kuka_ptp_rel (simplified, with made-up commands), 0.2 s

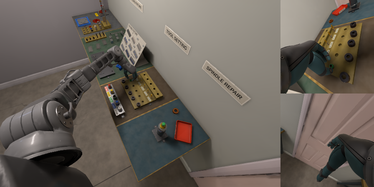R joints -1 70 49 136 85 -107 31, 344 -400 484, 0 0 -100, 100 0 0, 96, tips 15 -12 123, 21 106 124, 4 106 125, -13 107 122. L joints 8 55 8 48 91 -78 -91, 412 662 52, 0 0 -100, -70 71 0, 27, tips 15 -26 125, 24 -67 125, 6 -68 125, -10 -40 66. Torso joints 691. Base. Head 63 56. Camera 192 64 784, 25 50 -83, 89 -45 0

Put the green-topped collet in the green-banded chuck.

L: PTP_REL {A1 1.05, A2 -0.64, A3 -0.65, A4 -1.68, A5 -0.40, A6 0.32, A7 -1.21}
L: GRIP(26.6)
